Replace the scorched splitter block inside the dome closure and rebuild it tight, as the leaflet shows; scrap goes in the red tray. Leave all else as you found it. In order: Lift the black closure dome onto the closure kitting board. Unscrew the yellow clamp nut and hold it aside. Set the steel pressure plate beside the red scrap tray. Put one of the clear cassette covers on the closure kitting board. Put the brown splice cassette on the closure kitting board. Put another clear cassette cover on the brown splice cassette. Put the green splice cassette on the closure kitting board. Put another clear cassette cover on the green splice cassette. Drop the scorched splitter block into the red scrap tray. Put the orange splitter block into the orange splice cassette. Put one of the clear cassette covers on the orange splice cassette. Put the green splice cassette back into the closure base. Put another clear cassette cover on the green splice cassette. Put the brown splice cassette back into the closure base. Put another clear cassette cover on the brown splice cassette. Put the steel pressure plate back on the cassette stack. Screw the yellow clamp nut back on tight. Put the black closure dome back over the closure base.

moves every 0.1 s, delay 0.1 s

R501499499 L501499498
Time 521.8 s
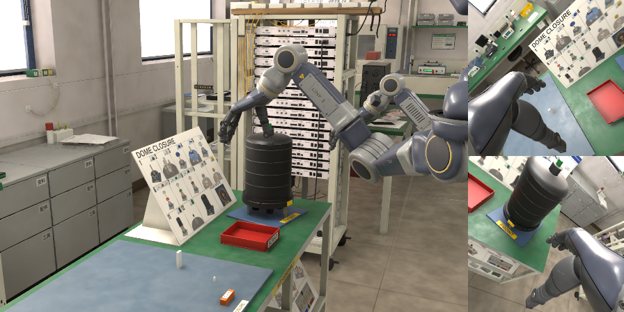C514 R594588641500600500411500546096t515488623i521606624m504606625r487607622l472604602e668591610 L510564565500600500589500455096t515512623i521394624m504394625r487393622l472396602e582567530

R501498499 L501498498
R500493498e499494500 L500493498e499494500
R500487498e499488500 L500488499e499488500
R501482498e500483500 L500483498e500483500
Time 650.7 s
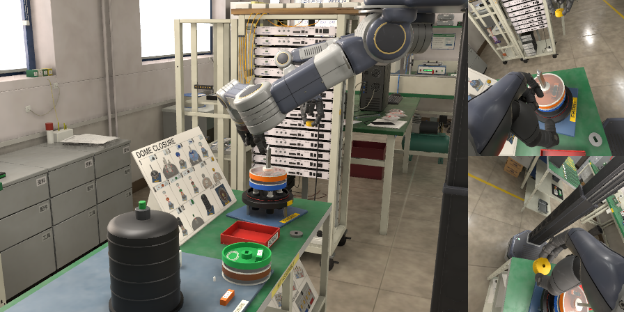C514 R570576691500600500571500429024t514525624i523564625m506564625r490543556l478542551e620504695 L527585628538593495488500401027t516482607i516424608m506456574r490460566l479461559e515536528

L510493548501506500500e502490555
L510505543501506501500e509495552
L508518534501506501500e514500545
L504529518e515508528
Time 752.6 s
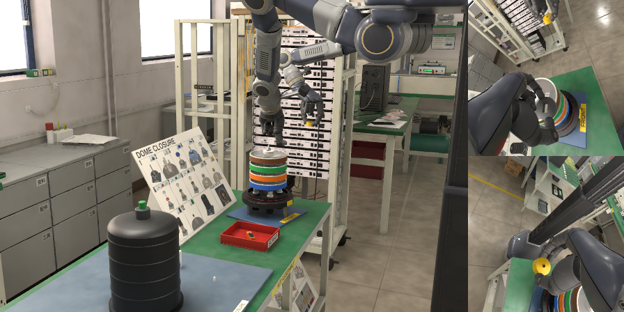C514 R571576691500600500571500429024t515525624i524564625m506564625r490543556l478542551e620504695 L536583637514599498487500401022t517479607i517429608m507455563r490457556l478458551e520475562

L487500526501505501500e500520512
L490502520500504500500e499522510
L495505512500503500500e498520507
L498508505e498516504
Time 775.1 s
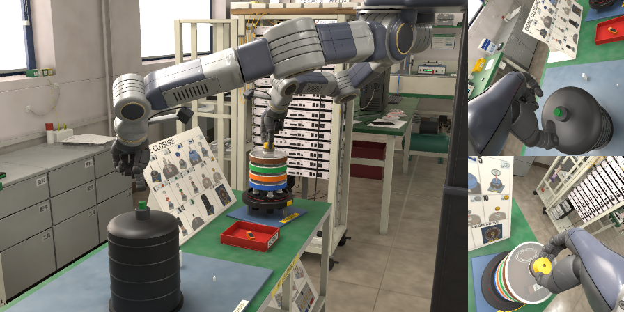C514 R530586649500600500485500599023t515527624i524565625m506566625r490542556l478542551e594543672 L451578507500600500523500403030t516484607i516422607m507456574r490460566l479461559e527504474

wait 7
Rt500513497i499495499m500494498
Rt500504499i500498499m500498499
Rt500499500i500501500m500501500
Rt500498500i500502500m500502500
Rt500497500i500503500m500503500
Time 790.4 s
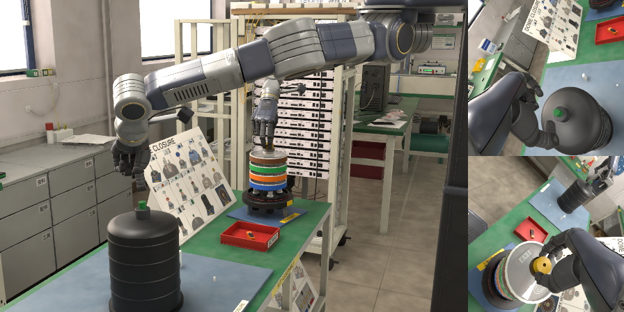C514 R530586649501600501451501413023t515527624i524566625m506566625r490542556l478541551e611513692 L451578507500600500523500403030t516484607i516422607m507456574r490460566l479461559e527504474

R500499500500539501500e511469506
R500499500500534500500e498459503
R500499500500524501500
R500499500500516501500
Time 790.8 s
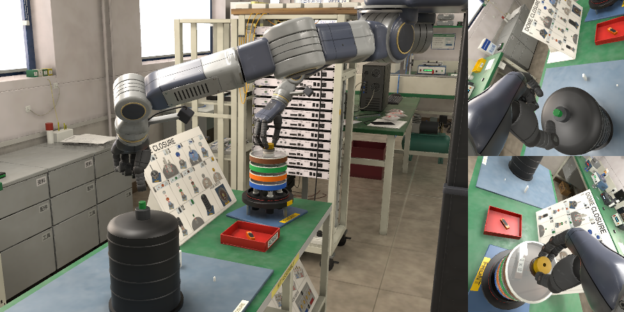C514 R530586649500600501416501446023t515527624i524565626m506566625r490542556l478541551e613498694 L451578507500600500523500403030t516484607i516422607m507456574r490460566l479461559e527504474

R500499500500514500500e483470494
R500500501500514500500
R501500500500513500500e484477492
R501499499500513500500
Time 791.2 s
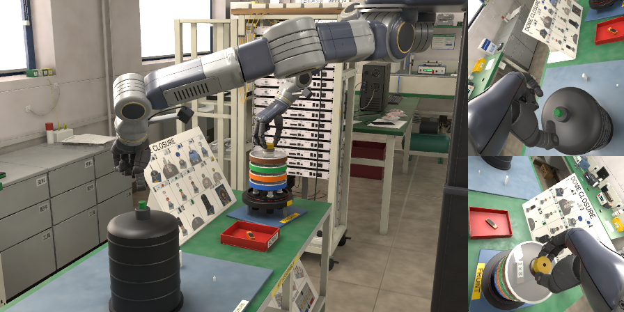C514 R530586649500600500407501464023t515527624i524565626m506566625r490542556l478541551e606486691 L451578507500600500523500403030t516484607i516422607m507456574r490460566l479461559e527504474

R501500499500514500500t504518495r500501500
R502500500499519500500
R502500500500529500500
R501500500501537500500
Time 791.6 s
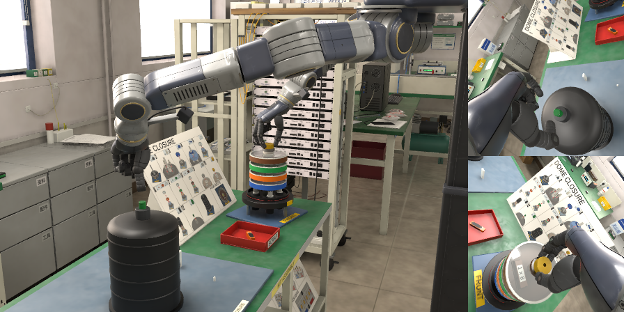C514 R530586649501600500400501494023t515527624i524565626m506566625r490543556l478541551e613502694 L451578507500600500523500403030t516484607i516422607m507456574r490460566l479461559e527504474

R500499500500544500500e494552493
R500500500500550500500
R500500500501553500500e463539480
R501499500501554500500e455529476
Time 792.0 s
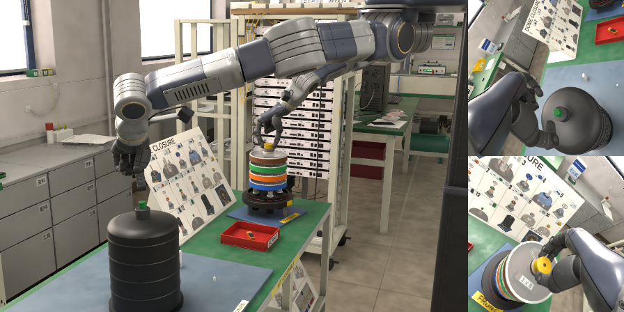C514 R530586649500600499421500562023t515527625i524565626m506566625r490543556l478541551e606522689 L452578507500600500523500403030t516484607i516422607m507456574r490460566l479461559e527504474

R501500501501554500500e454522472
R501500501501553499500
R502499500501538499500
R502499500500516499500
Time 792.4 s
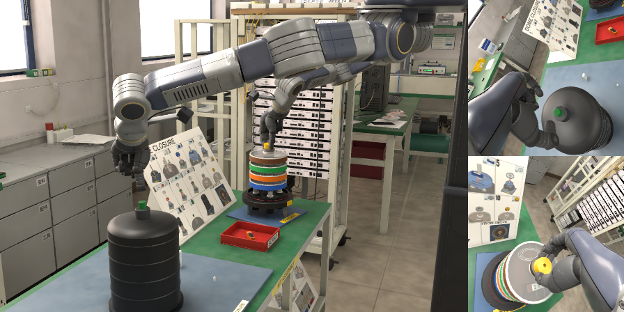C514 R530586649499600500481500598023t515527625i524565626m506566625r490543556l478541551e590532678 L451578507500600500523500403030t516484607i516422607m507456574r490460566l479461559e527504474

hold
hold
Rt505516496m500493498
Rt502507498i499497499m500497499
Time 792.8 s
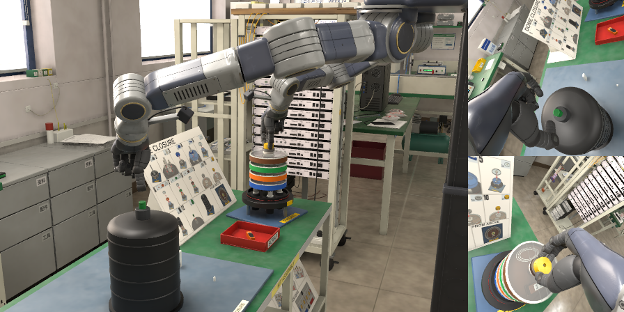C514 R530586649500600500484500599023t515527625i524565626m506566625r490543556l478541551e590532677 L451578507500600500523500403030t516484607i516422607m507456574r490460566l479461559e527504474

Rt499500500i500501500m500501500
Rt499498500i500501500m500502500
Rt499497500i500502500m500503500
R502500501t500496500i500503500m500504500
Ri500505500r500499502l500499502e498497501
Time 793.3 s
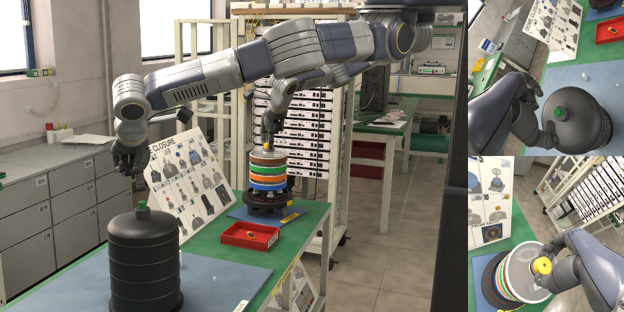C514 R530586649500600500484500599030t515524625i524568626m506570625r490543556l478541551e590532677 L451578507500600500523500403030t516484607i516422607m507456574r490460566l479461559e527504474

Rm500501500r500500504l500498505
Rr500499504l500499504
Rr500497504
Rr500497504l501500502
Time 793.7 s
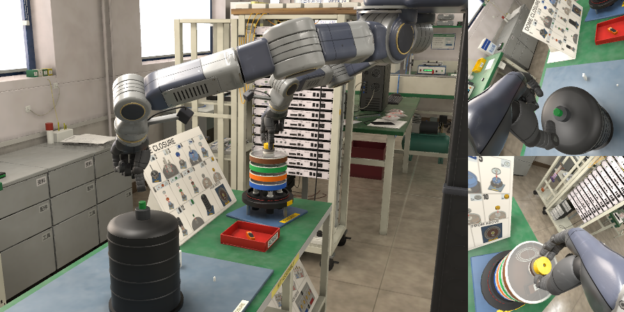C514 R530586649500600500484500599035t515522625i524572626m506571625r490541561l478540555e589531677 L451578507500600500523500403030t516484607i516422607m507456574r490460566l479461559e527504474

R501500500500484500500i499499500
R501500500500462500500r500500502l500500502e523482522
R502499501500450500500r500500502l500500502
R503499501500447500500e540470529
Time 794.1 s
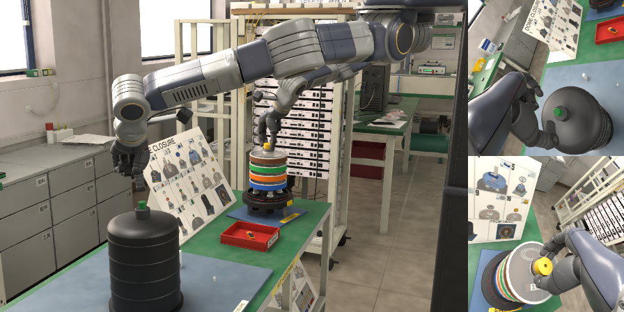C514 R530586649501600500441500580034t515522625i523571626m506571625r490540564l478540558e598525685 L451578507500600500523500403030t516484607i516422607m507456574r490460566l479461559e527504474

R502499501499447501500r500501502e540467524
R502499500499447500500l500500501e535462519
R502500500499451500500e524458513
R501500500499457501500
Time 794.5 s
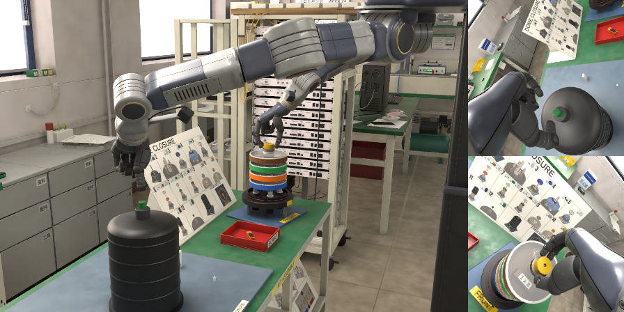C514 R530587649501600501401501515034t515522625i523571626m506571625r490540566l478540559e612508693 L451578507500600500523500403030t516484607i516422607m507456574r490460566l479461559e527504474

R501499500499462501500l501499500e491445499
R501498501499472501500
R500498501499483501500
R500498501499488500500e482472490
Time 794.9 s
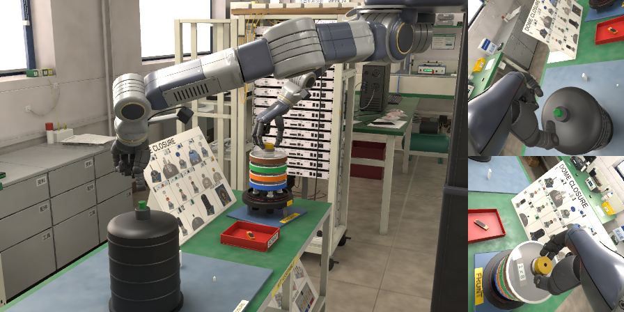C514 R530587649500600500404501471034t515522625i523571626m506571625r490540566l479539559e607488692 L451578507500600500523500403030t516484607i516422607m507456574r490460566l479461559e527504474

R500498501500489500500
R501499501501489501500
R502500500500488501500
R502500500499488500500
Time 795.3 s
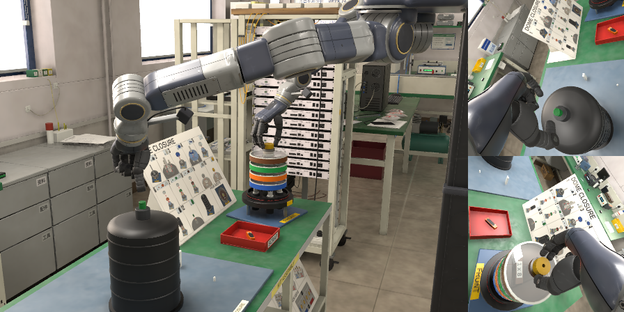C514 R530586649500600501411500455034t515522625i523571626m506571625r490540566l479539559e608490692 L451578507500600500523500403030t516484607i516422607m507456574r490460566l479461559e527504474

R502500500500488500500
R501500500500486500500
R501500500500477500500e506535501
R501499499500467500500
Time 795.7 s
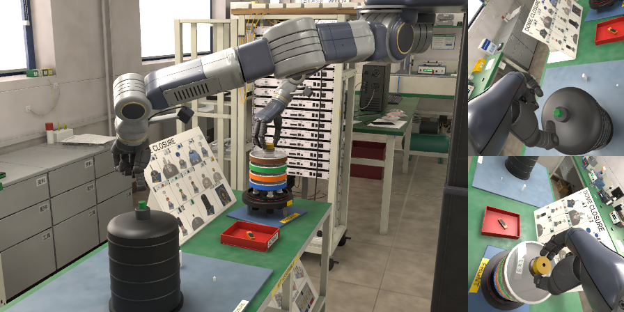C514 R530586649500600500425500434034t515522625i523571626m506571625r490540566l479539559e614504694 L451578507500600500523500403030t516484607i516422607m507456574r490460566l479461559e527504474

R501499500500461500500e486530494
R501500500500455500500
R501500500500449500500e458512485
R502500500500447500500
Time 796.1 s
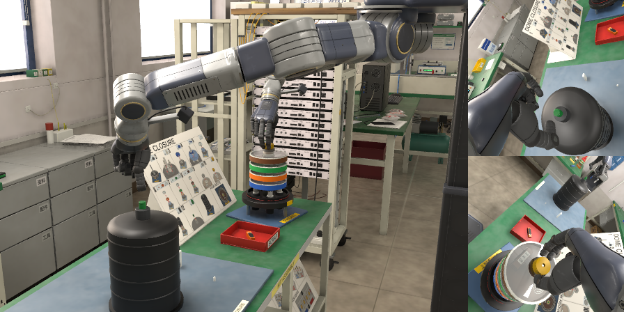C514 R530586649500600500483500402034t515522625i523571626m506571625r490540566l479539559e603514690 L451578507500600500523500403030t516484607i516422607m507456574r490460566l479461559e527504474

R501499500500447500500e449499476
R502500500501446500500
R502499500501446500500e452493469
R502500500501447500500
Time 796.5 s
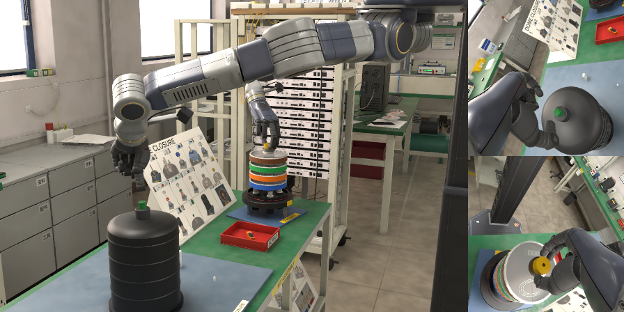C514 R530586649500600499560499420034t515522625i523571626m506571625r490540566l479539559e582513679 L451578507500600500523500403030t516484607i516422607m507456574r490460566l479461559e527504474

R501499501502447500500e464491469
R501499502502447500500
R501499502501453500500e479489478
R501499501501474500500
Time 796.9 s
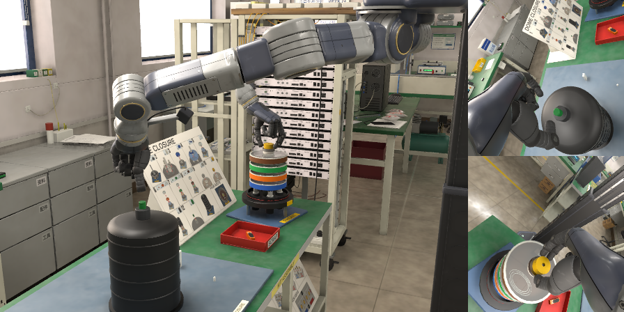C514 R530586649500600499599499484034t515522625i523571626m506571625r490540566l479539559e570509669 L451578507500600500523500403030t516484607i516422607m507456574r490460566l479461559e527504474

R501499502501492500500
hold
hold
hold
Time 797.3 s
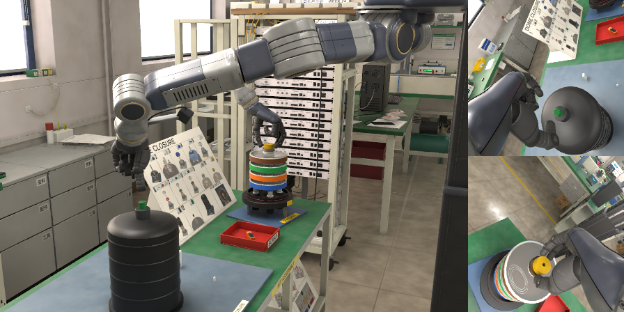C514 R530586649501600500600499491034t515522625i523571626m506571625r490540566l479539559e570508668 L451578507500600500523500403030t516484607i516422607m507456574r490460566l479461559e527504474

Rt500503499i500497499m500499500
Rt500506499i500494499m500495500
Rt500505500
Ri500501500m500495500
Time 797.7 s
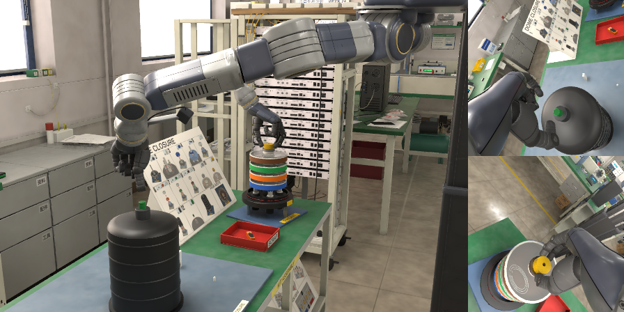C514 R530586649501600500600499491027t515526624i524568625m506568625r490540566l479539559e569508668 L451578507500600500523500403030t516484607i516422607m507456574r490460566l479461559e527504474

Rt501500500i500499500m501500500
Rt501507498i500496499m500497499r500500498l500500499
R501500500500501501500t501510497i499494499m500495498r500500497l500500497
R502500500500516501500i499495499l501500497
R502500501500538500500t500509498i499494499r500500497e512508512
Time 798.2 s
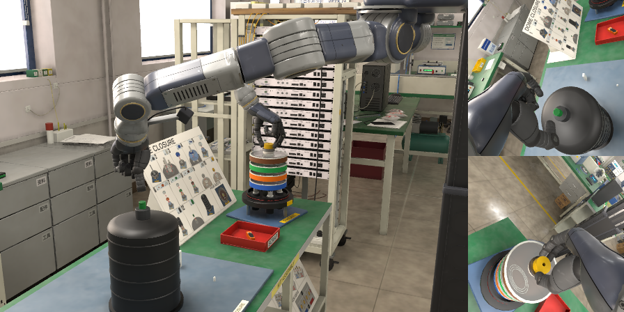C514 R530586649500600500599500487025t515528624i524568625m506567625r490540564l479539557e571509669 L451578507500600500523500403030t516484607i516422607m507456574r490460566l479461559e527504474

R502500501500550500500t501509498r500500497l501501498
R502499501500552500500t503511497i499494498m500496498l500500498e529510525
R503499501500553500500t504513497i499493498m500495498r500500497l500500498e535507528
R502500501500553501500t504514496i499493498l500500498
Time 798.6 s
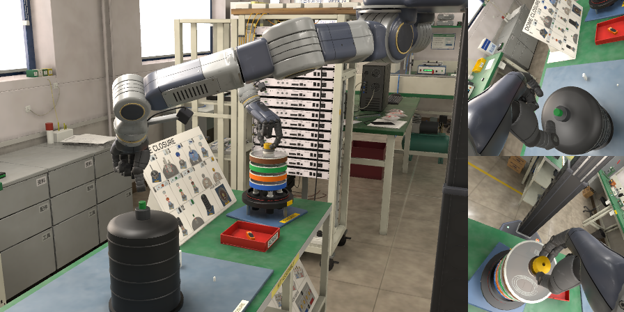C514 R530586649500600501565500424023t513528624i524567625m506565624r490540561l479539555e583513679 L451578507500600500523500403030t516484607i516422607m507456574r490460566l479461559e527504474

R502499500500553501500r500500497l500501498e547505528
R503499500499554501500t504515496i499491498m500493498l500501498e547501525
R503499500499554501500r499501498
R502499499499553500500e544494516
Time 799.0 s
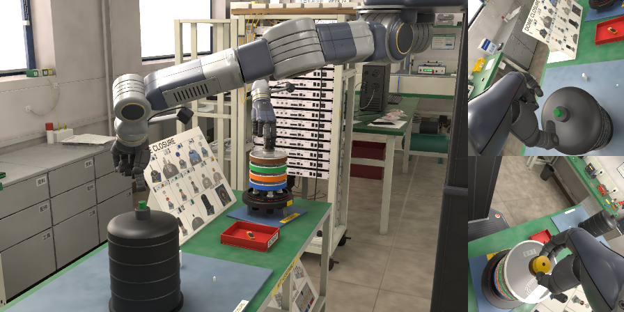C514 R530586649500600501488501401023t514528624i524567625m506565624r491540558l479540552e604513690 L451578507500600500523500403030t516484607i516422607m507456574r490460566l479461559e527504474

R502500499499550500500
R502500499500546501500t504516496m499494498r500501499l500501499e520472508
R502500499500539501500e501455503 Le498501502
R502499498500525501500
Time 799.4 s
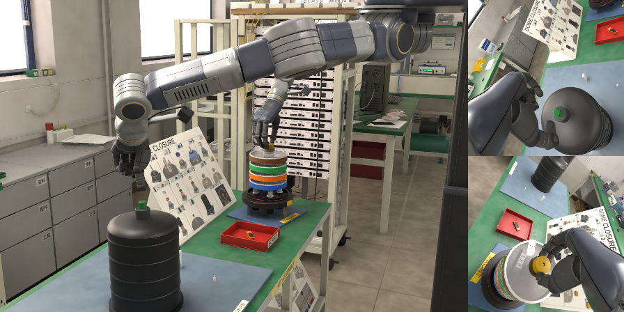C514 R530586650501600500425501434022t514528624i524566625m506565624r490541557l478541551e613501694 L452578507500600500523500403030t516484607i516422607m507456574r490460566l479461559e527504474

R501499498500514500500r500502499l500501500
R501500498500510500500
R502500498500509501500
R502500498500509501500
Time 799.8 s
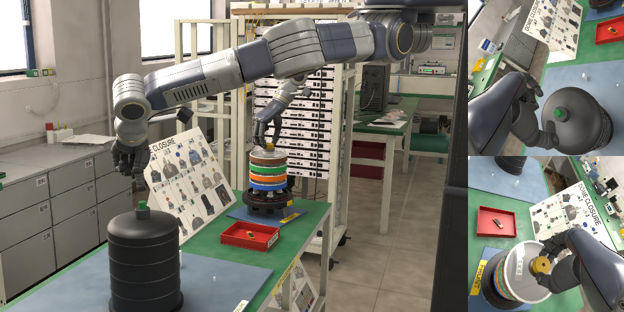C514 R530586650501600500412501453022t514528624i524566625m505564624r490543556l478542551e608489692 L451578507500600500523500403030t516484607i516422607m507456574r490460566l479461559e527504474

R501500499500509500500e479473488
R501500499500509500500t505517495m500496498e482480489
R503501497500509500500
R502500497500509500500
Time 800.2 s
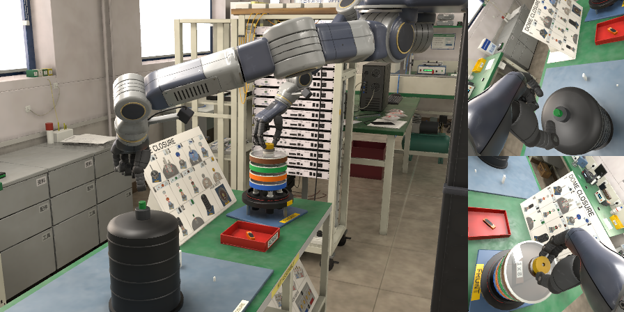C514 R530586649500600500406500465022t514528624i524566625m505564624r490543556l478542551e604483689 L451578507500600500523500403030t516484607i516422607m507456574r490460566l479461559e527504474

R502500498499509500500
R502500498500512500500e512527507
R502500497500523500500
R501500497500534500500t506516496
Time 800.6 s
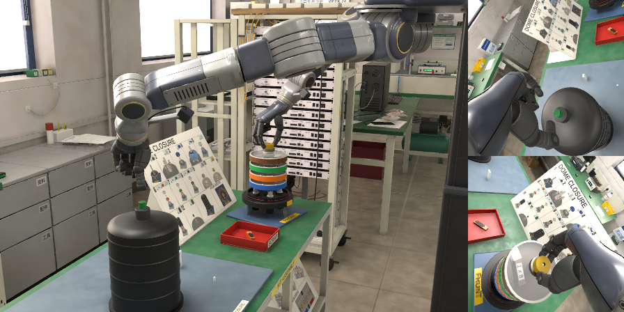C514 R530587649501600500401501483022t513529624i524567625m505565624r490543556l478542551e612497694 L451578507500600500523500403030t516484607i516422607m507456574r490460566l479461559e527504474

R500500498500542500500e500556497
R500500499500549501500e480548488
R499500498501553501500
R499499498501553500500e458536476
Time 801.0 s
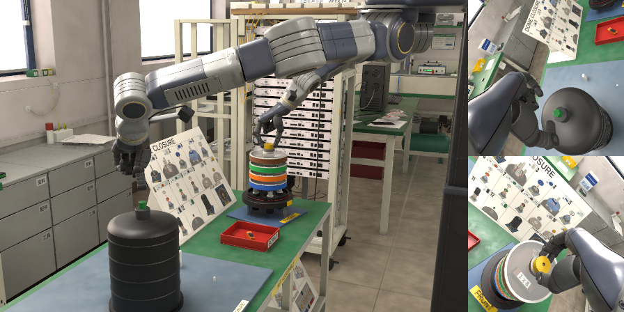C514 R530587649500600499413500549022t514528624i524566625m505564624r490543556l478542551e606519690 L452578507500600500523500403030t516484607i516422607m507456574r490460566l479461559e527504474

R499500499500553500500
R499500499501554500500e458528468
R500499499501543499500t508517495m501496499
R500500500501522499500
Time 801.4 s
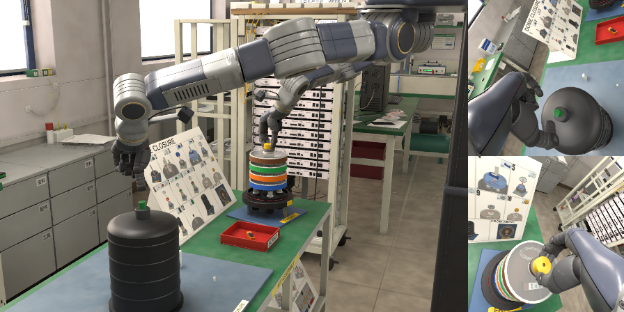C514 R530586649499600500473500596022t513528624i524566625m505565624r490543556l478542551e591531678 L452578507500600500523500403030t516484607i516422607m507456574r490460566l479461559e527504474

R500500500
hold
hold
R501500501
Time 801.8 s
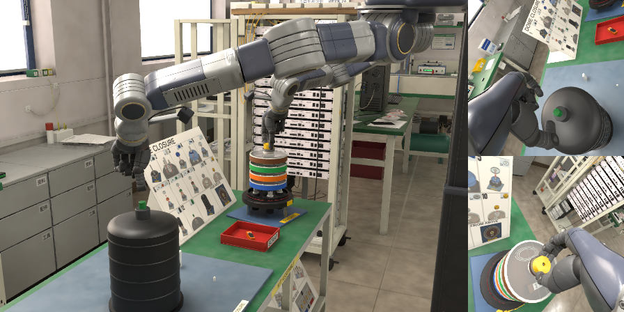C514 R531587649500600500485500599022t515528624i524567625m506565625r490543556l478542551e589532677 L452578507500600500523500403030t516484607i516422607m507456574r490460566l479461559e527504474

hold
hold
hold
Rt504511497i499494498m500497499
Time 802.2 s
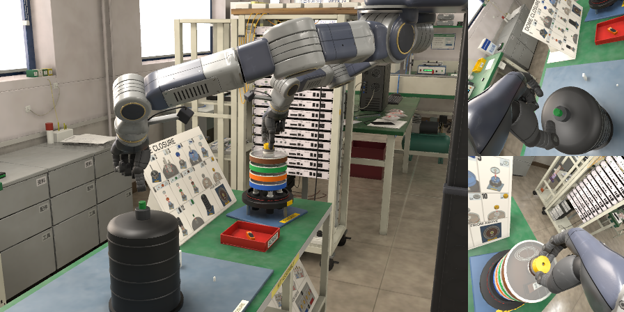C514 R531587649500600500484500599023t515528624i524567625m506565625r490543556l478542551e590532677 L451578507500600500523500403030t516484607i516422607m507456574r490460566l479461559e527504474

Rt501502500i500498500m500499500
Rt500499500i500501500m500501500
Rt500498500i500502500m500503500
Rt501497500i500504500m500504500
hold
Rt501498500m500502500
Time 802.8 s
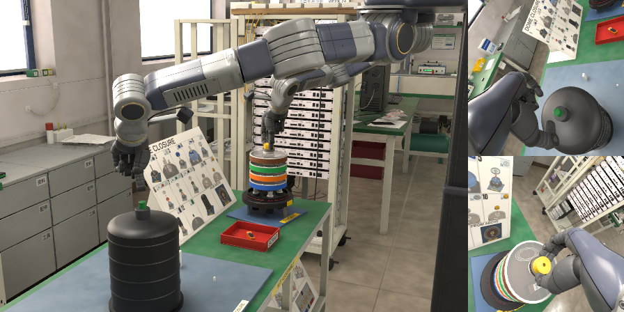C514 R530587649500600500484500599030t515525624i524570625m506569625r490543556l478542551e589532677 L451578507500600500523500403030t516484607i516422607m507456574r490460566l479461559e527504474

Rm500502500r500499502l500499501
R502499500500493500500t500499500r500498506l501498505
R501499501500473500500r500499504l500499504e516488516
R501500501499455500500r500498506l501498504e530477527
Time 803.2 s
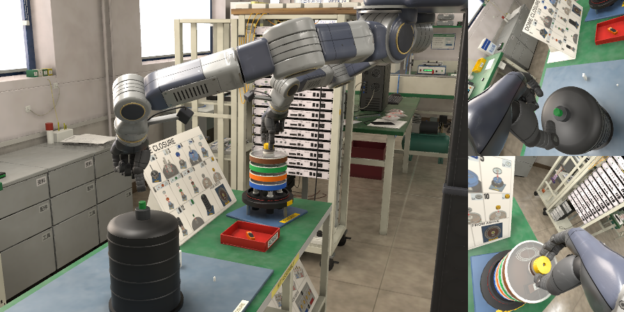C514 R530587649500600500474500597033t515523624i524572626m506571625r490542560l478540554e593530680 L451578507500600500523500403030t516484607i516422607m507456574r490460566l479461559e527504474

R502499501499449500500t500499500r500499505l501498503
R503499501500447500500r500498503l501499504e541469527
R502499501500447500500r500500502l500500502e538463523
R502500500499449500500l500500501e530460516
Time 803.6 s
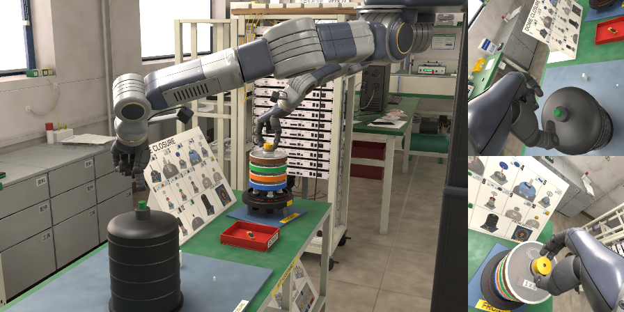C514 R530587649501600501414500551034t515523624i524572626m506571625r490540565l479539558e609516692 L452578507500600500523500403030t516484607i516422607m507456574r490460566l479461559e527504474

R502500499499453500500l500500501
R502500500499457500500e498444503 Le497501502
R501499500499467501500
R500498501499480502500
